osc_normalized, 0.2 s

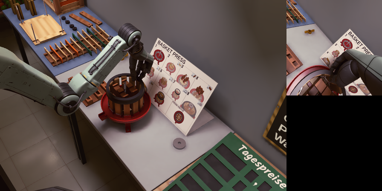R 584 253 179, -22 -19 -96, 77 57 -29, 8, tips 20 42 149, 31 69 150, 8 70 150, -13 51 68. Base. Camera 371 -740 1103, 17 68 -72, 97 -23 0

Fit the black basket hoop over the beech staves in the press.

[0.001, 0.001, -0.005, 0.004, -0.005, 0.000, 1.00, -0.009, -0.051, 0.014, 0.002, 0.018, 0.006, 0.003, 0.025, 0.011, 0.000, 0.000, 0.000, 0.000, 0.000, 0.000]
